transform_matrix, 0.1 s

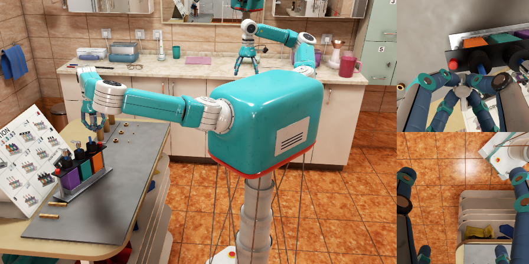R 390 -299 319, 0 0 -100, 0 100 0, 126, tips 0 -73 123, 72 0 123, 0 72 123, -72 0 123. L 465 494 226, 0 0 -100, -86 51 1, 15, tips 0 15 122, 15 0 122, 0 -14 123, -14 0 123. Base. Camera -766 980 868, 68 -57 -47, -64 -77 0
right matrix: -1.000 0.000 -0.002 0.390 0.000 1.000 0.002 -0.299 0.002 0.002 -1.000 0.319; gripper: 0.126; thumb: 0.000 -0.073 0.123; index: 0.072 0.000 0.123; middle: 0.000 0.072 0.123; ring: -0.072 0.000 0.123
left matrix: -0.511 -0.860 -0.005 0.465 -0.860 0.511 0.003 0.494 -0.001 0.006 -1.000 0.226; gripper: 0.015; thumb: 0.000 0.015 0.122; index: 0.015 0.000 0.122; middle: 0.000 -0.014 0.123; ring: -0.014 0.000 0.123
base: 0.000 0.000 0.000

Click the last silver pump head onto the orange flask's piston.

right matrix: -1.000 0.001 -0.003 0.391 0.001 1.000 0.002 -0.299 0.003 0.002 -1.000 0.319
left matrix: -0.422 -0.906 -0.006 0.460 -0.907 0.422 0.003 0.520 0.000 0.007 -1.000 0.231; gripper: 0.001; thumb: 0.000 -0.001 0.113; index: -0.008 0.000 0.108; middle: 0.000 0.010 0.107; ring: 0.011 0.000 0.107
